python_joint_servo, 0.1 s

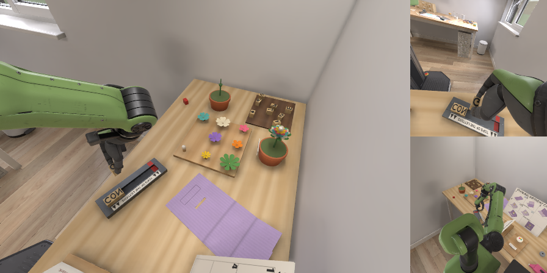R joints -59 126 59 76 79, 432 -476 139, -32 4 -95, 44 89 -11, 12, tips 15 27 124, 16 64 125, 7 44 65, -10 42 58. Torso joints 652. Base. Camera 231 -793 565, 64 21 -74, 30 -95 -1
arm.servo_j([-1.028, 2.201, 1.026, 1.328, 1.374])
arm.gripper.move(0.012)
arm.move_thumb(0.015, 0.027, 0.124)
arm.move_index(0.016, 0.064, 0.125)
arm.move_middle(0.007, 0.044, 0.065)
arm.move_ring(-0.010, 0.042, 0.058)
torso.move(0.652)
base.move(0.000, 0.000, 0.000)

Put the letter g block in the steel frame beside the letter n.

arm.servo_j([-1.022, 2.200, 1.023, 1.336, 1.378])
arm.gripper.move(0.000)
arm.move_thumb(0.016, 0.034, 0.122)
arm.move_index(0.016, 0.058, 0.124)
arm.move_ring(-0.010, 0.041, 0.058)
torso.move(0.630)
